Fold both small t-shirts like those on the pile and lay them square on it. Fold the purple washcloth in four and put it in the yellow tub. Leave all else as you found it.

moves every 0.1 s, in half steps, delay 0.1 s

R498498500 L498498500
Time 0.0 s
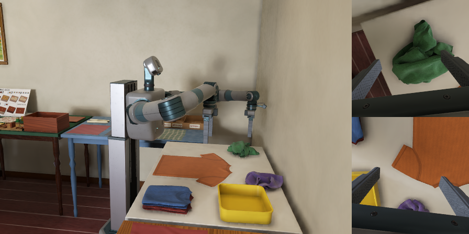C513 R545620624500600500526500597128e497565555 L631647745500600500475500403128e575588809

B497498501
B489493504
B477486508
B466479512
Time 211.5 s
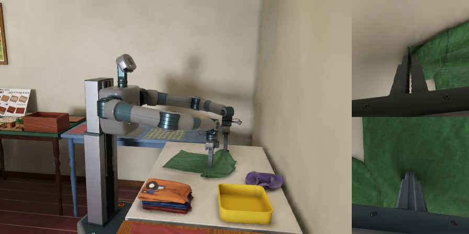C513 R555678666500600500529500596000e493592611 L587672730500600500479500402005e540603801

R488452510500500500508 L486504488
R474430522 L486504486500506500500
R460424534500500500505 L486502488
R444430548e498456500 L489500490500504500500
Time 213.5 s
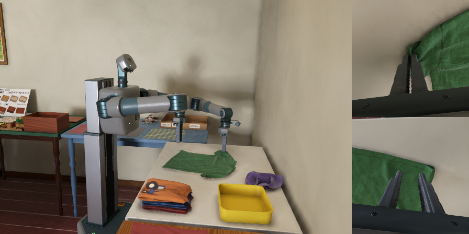C513 R508655719500600499530501595034e503573636 L584673727499600500475500403005e540604799

hold
R498498500
R501502504
R516522527500498500500
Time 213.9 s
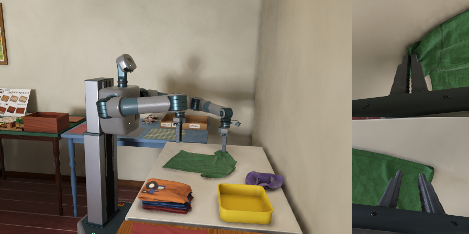C513 R507655719500600500530500595034e503573636 L584673727500600500475500403005e540604799

R533548550500496500500
R540576557500494500500
R533592546500492498500
R518586525
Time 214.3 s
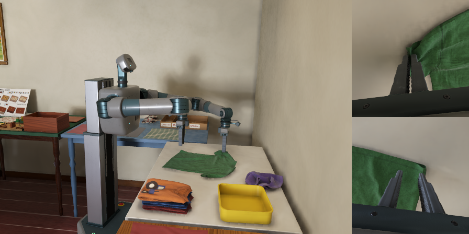C513 R513664727499600499528501596034e505579643 L584673727500600500475500403005e540604799

R507568509
R500548500
R498534500
R498524500
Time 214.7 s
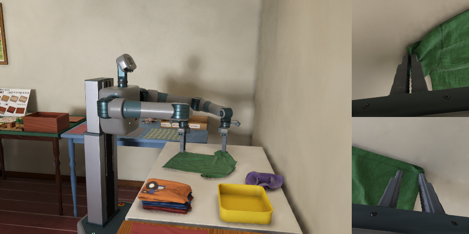C513 R515675729500600500526500597034e507588647 L584673727500600500475500403005e540604799

R498516500500500500493
R498508498
R497502495500500500490
R495502493
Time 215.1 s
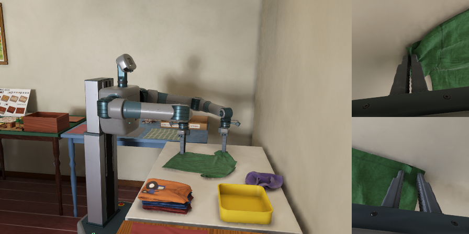C513 R515678729500600500526500597023e507590647 L584673727500600500475500403005e540604799

R495502491500500500490
R495502491500500500490
R495502491500500500496
R495502491
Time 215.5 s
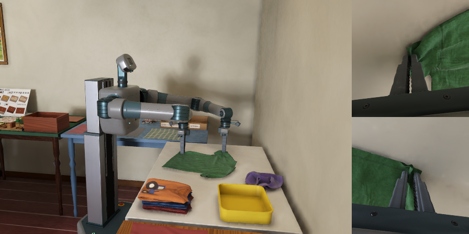C513 R514678728500600500526500597010e507590647 L584673727499600500475500403005e540604799

R495502491500500500497
R495502491
R495502491
R495502491
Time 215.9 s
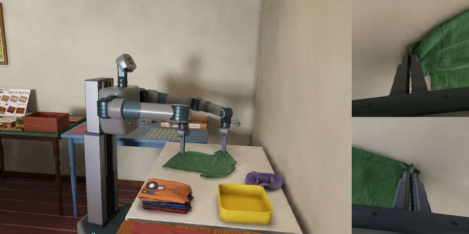C513 R514678727500600500526500597005e506590645 L584673727499600500475500403005e540604799

R495502491
hold
hold
hold
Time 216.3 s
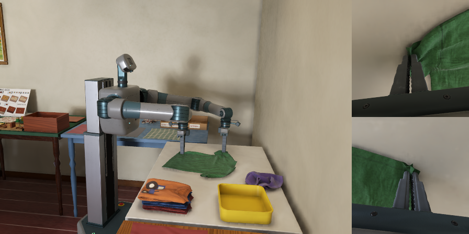C513 R514678726500600500526500597005e506590644 L584673727500600500475500403005e540604799

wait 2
R496498497502500500500 L498488498500502498500
R497492495506500499500 L498476498502502498500
R497488495509500497500 L497466495505502497500
R497484495511500498500 L495460491506500499500
R495482493511500496495e493492467 L492460485506500499500
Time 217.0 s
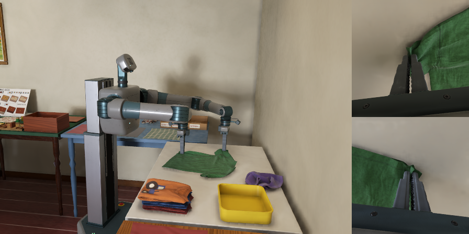C513 R514677726501600503526496597005e506590642 L585670726501600502474502403005e540602799

R495480491513500496500 L493458479506500499500
R496480489513500496500 L490458472509500497500
R494480487512500498500 L490458464509500497500
R494480485515500496500 L487458457509500497500e509470443
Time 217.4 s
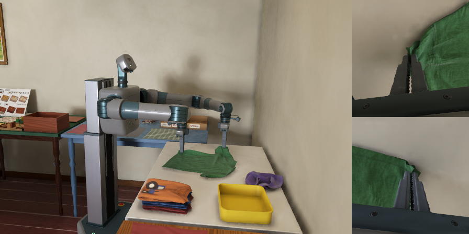C513 R513674725503599510526489596003e504589636 L583663723501600506474506404005e541598795

R493480483515500496500 L486460451509500497500
R493482479515500496500 L484464445509500497500
R492482476515500496500 L481468438509500497500
R492484474515500496500 L480474434509500497500
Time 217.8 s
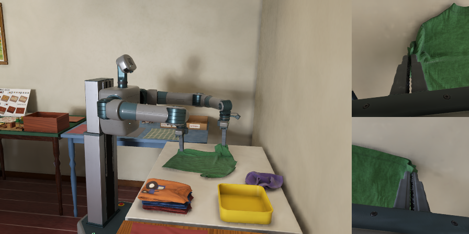C513 R513671722505598519525480595003e501589627 L581657714503599511474511404005e542593785

R490486474517500497500 L481480430509500497500
R492488474517500497500 L479486426509500497500
R490492474517500497500 L479492426509500497500
R490494474515500496500 L480500424509500497500
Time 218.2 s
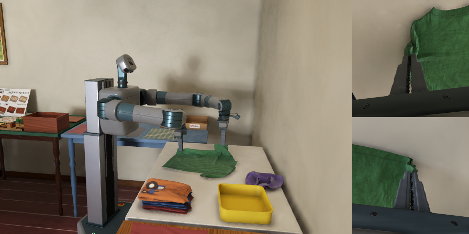C513 R511668717507596528525471592003e496591617 L578654702504599516475516405005e542591772

R490496474515500494500 L479506428509500497500e485494404
R492498476515500494500 L481514430509500497500
R492502476515500496500 L482518434509502495500
R493504479515500496500e461520449 L483524441509502495500
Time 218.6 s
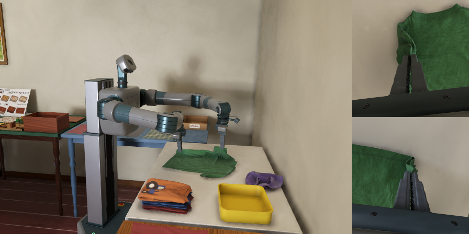C513 R510668713510592537524462589003e490594607 L575655690505598521475522406005e540590756

R493506481515500496500 L484530447509500497500
R494508485515500496500 L485532453507500497500
R494512487515500496500 L486536459507500497500
R496512489513500496500 L489538468507500497500
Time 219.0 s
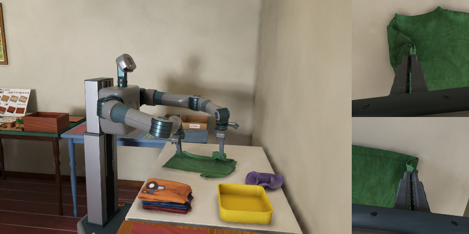C513 R509669709512589545523454586003e484598598 L573661680507596526475527407005e535592742

R495512491513500496500 L492536474507500497500
R497510495511500496500 L493536483507500497500
R496512497511500498500 L496536487507500497500
R498510500511500498500 L497534493
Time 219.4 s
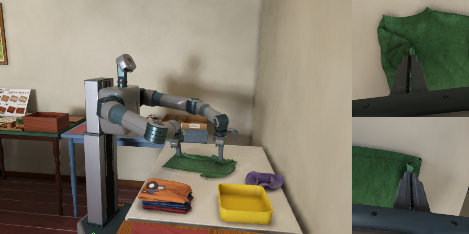C513 R509672707514585551522447582003e478603593 L572667675508595531475532408005e531596733

R498510500509500497500 L496530497504500499500
R500506502 L496518499
R500502502502500498500 L498508502
hold
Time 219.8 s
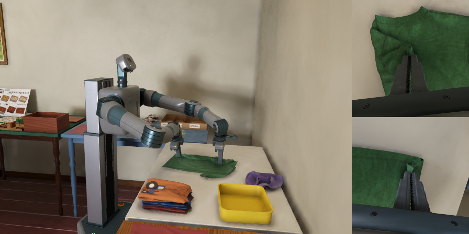C513 R509673707515582555521443579003e474607590 L571672674509594533476534409005e529599729

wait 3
R497500504
R497500506 L499498504
L499498506
hold
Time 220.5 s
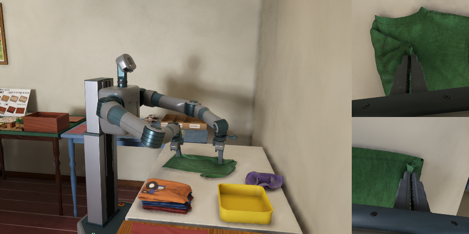C513 R509674707515582555521443579003e474607590 L571672674509594533476534409005e528599729

L497498504
hold
hold
R498500500 L495500495
L494504489
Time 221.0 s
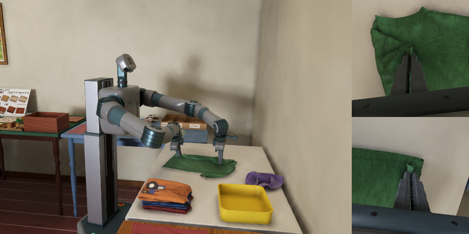C513 R509674707515582555521443579003e474607590 L571672674509594533476534409005e529599729

R498502498496500501500 L492506485496500501500
R497502495491500503523 L494504487491500503521
R496500497481500505500 L495502491481500505500
R498498498470500507523 L497500493475500506513
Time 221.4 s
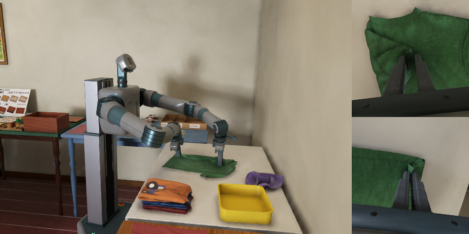C513 R508674706514584553522445581020e475607590 L571674672508595530475531408026e528600727

R498498500460500510500 L497500495468500507500
R498500498456500511500 L495500495466500509500
R497502493453500513500 L490502488464500508500
R494502487453500513500e565438587 L487502478466500509500
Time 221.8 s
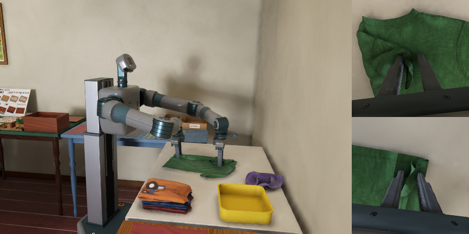C513 R508674706509594533524466591028e485599600 L570674670504599513474513404032e533601738

R491504478453500513500 L483500465470500507500e509516530
R491502470456500511500 L480500458477500506500
R490500464458500510500 L479500454483500505500
R488498460464500508500 L479500452487500504500
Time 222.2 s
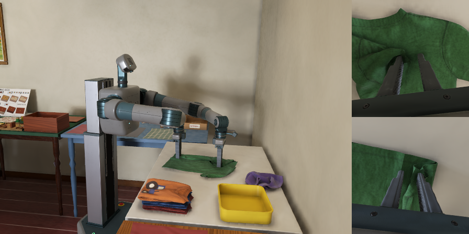C513 R507675702502600507526493596028e495589614 L568674664499600496474496404032e536604746

R487496457475500506500 L479494452
R487488457485500504500 L481486456
R488466462 L483464467
R487446466500500500500 L486444486502500498500
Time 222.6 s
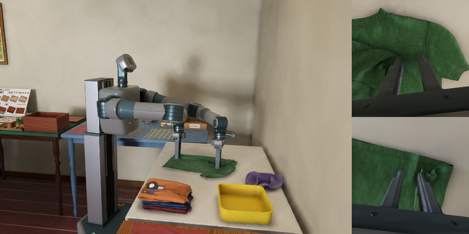C513 R505674695498600493526508596028e498584620 L565674656498600492474492404032e534605741

R488440460 L491434517
R486450449 L492438549
R484460435502500500500 L496444574502500500500e529472571
R486462425 L492446586502500500500
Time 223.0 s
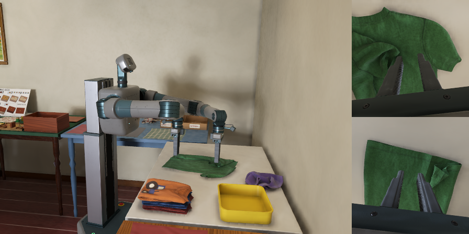C513 R503665687498600493526507596028e493578612 L563663659499600493474493404032e535601743

R487462417502500500500 L484444591
R490460411500500500503e432474418 L473442593502500500500
R494460408500500500500e426476417 L462442597
R499460405500500500500e423480423 L450446599504500501500
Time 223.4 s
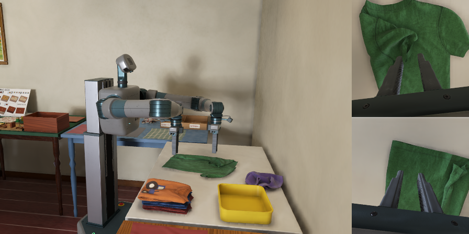C513 R501659672499600495526505596031e482574598 L561654675499600494474494404032e540596759

R508460400e419484424 L434450597
R513464403502500500500e422490433 L425458587
R511474431 L442474562
hold
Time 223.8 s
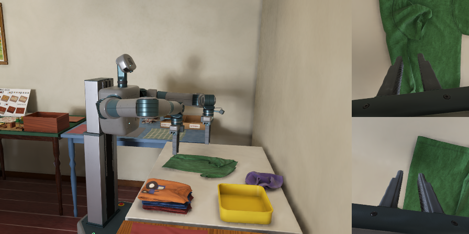C513 R503652655499600496526504597031e468571585 L550646690500600495474495404032e542593776

R501496492498500500500
L498500502502500502500
hold
R501496496 L491496505
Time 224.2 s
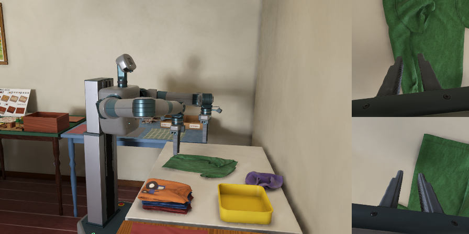C513 R504652653499600496526504597031e465570582 L548645693499600495474495404032e543592779

R513488468 L458492522
R531482434 L419490538
R550480413502502498500 L386496541502500498500
R563484409 L374504529
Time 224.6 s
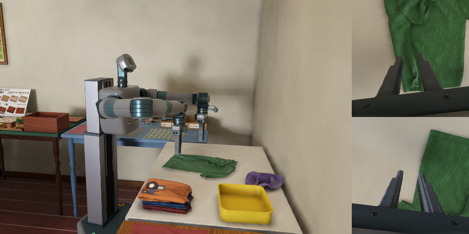C513 R507650646498600496526504597031e462570580 L540644696499600496474495404032e543592782

R578492417502500498500e489508492 L371518508504500501500
R588502429e508508503 L374530488
R598512445e530514517 L379540469
R600522459500500498500e541516525 L388544454502500502500
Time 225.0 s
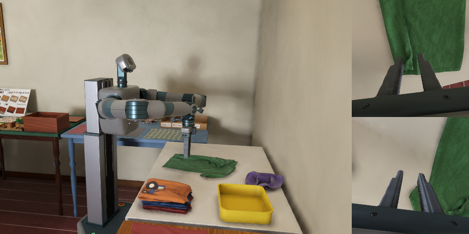C513 R520649632499600498526502597031e458572577 L519648697500600497474497403032e542595780

R601530474e555524535 L400550440502500500500
R599538487500500498500e562528542 L412552431502500500500
R595542501e563530547 L425552425
R589548512500500498500 L435552423
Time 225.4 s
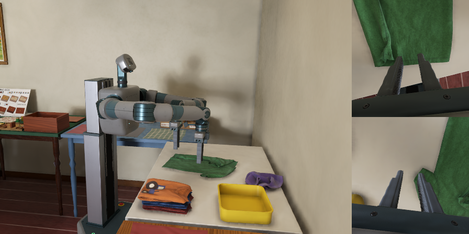C513 R538654627498600499526501597031e466575582 L502657687500600499474499403032e541600764

R582550521501500496500 L448552421500500500500e472528408
R573552528501500496503 L456548422
R563552534 L464546423500500500500
R551548534500500498500 L471540431500500500500
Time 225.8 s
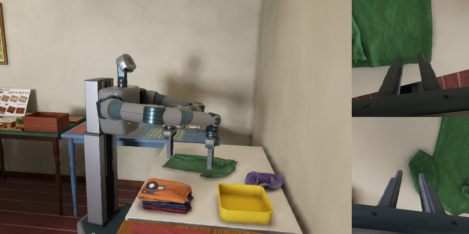C513 R551663629499600500526500597034e476580590 L493666673500600500474500403032e536605747

R534534528 L483526453
L492512476
R503502509
hold
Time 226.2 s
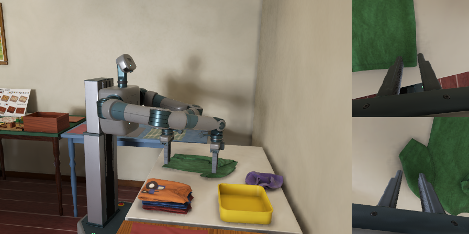C513 R557669633499600500526500597034e482585596 L490670665500600500474500403032e532608738

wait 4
L500498502
hold
hold
R495518503 L495516507
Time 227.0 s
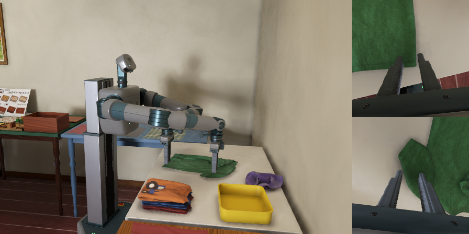C513 R557669633500600500526500597034e482585596 L490670665500600500474500403032e532608738

R491536505 L492532513
R489546504 L490540515
R491538505 L490534513
R493526505 L493524509
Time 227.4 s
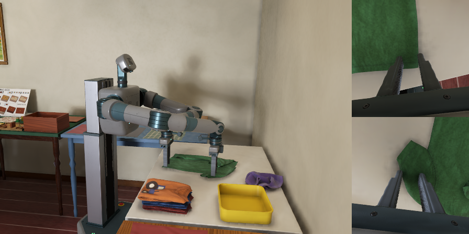C513 R556675634500600500526500596034e482588596 L489675666500600500474500403032e532611739

R495516505500500500490 L493516509500500500495
R497508506500500500490 L497506506500500500492
R499504506500500500496 L499502506500500500490
R499502506 L499502506500500500496
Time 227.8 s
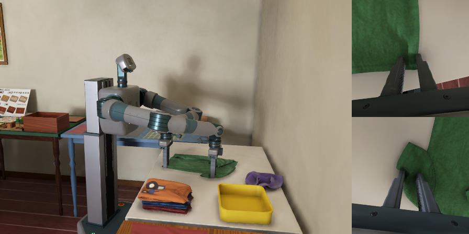C513 R556678634500600500526500596021e482590596 L488678667500600500474500403018e531613740

R501502506500500500493 L499502508500500500497
R501500508 L501502508
R501500508500500500495 L501502508500500500491
R500500510 L501502508
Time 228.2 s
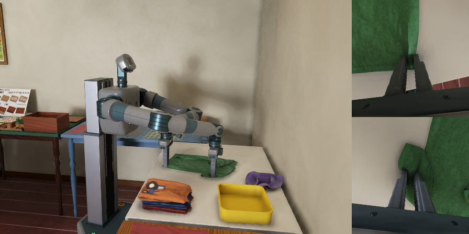C513 R556678635500600500526500596011e483590596 L489678668500600500474500403010e532613740

R501500508500500500496 L501502508500500500497
R499500508 L501502508
R499500508 L501502508
R501500508 L501502508
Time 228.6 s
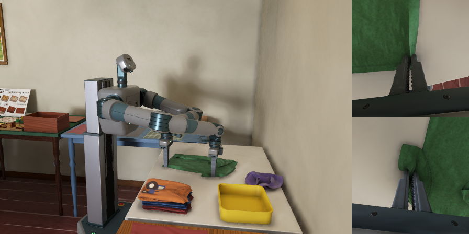C513 R556678636500600500526500596007e483590597 L489678669500600500474500403006e532613741

R501500508 L501502508
L501502506500500500490
R499500506
hold
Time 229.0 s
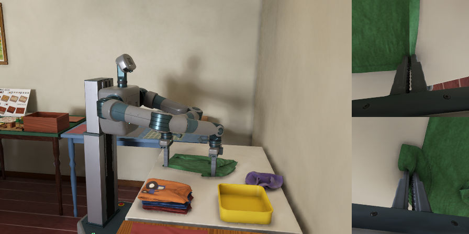C513 R556678637500600500526500596007e484590598 L489678670500600500474500403005e532613742

L499502504
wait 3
R499492504496500499500 L499498504496502501500
R499482504494500501500 L499492504494502501500
R501472508492500501500 L501488506489500502500
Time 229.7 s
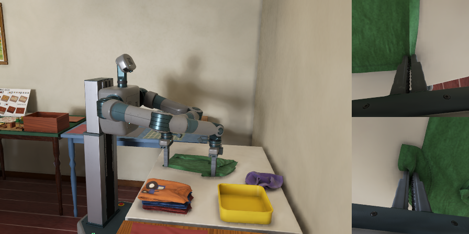C513 R556678637500600500526500596007e484590598 L489678670500600500474500403005e532613743

R500466510491500503500 L501484506489500502500
R502462514491500503500 L501482508488500502500
R503462519491500503500 L500480510487500504500
R504460525489500502500 L502480512487500504500
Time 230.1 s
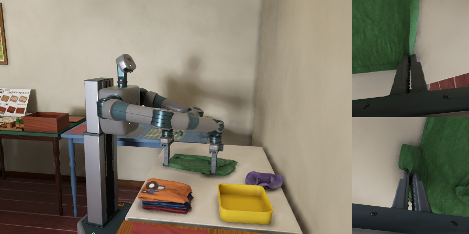C513 R557673638499600495526505596006e486586600 L489676671498600493474493404005e534614747

R507460532489500502500 L504480515485500504500
R508462538489500502500 L503480517485500504500
R510464542489500502500 L503480519485500504500
R511466546487500504500 L505482521485500506500
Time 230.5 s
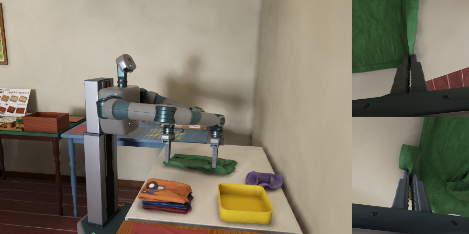C513 R558666643497599489526511596006e489582605 L490673673496599485474485405005e536614754

R512470551487500504500 L504484525483500505500
R513474557487500504500 L508486526483500505500
R513478559488500502500 L508488528483500503500
R515484561488500502500 L506490525483500503500
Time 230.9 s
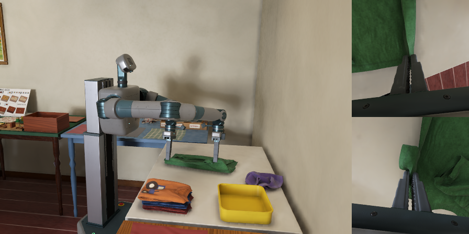C513 R561661651495598482526518595006e495579615 L491670676493597476475475407005e538616765

R513490557488500502500 L506494527483500505500
R513498557489500502500 L506496525483500505500
R514504555489500502500e530504580 L506498523483500505500
R512510551489500502500 L504502523483500503500
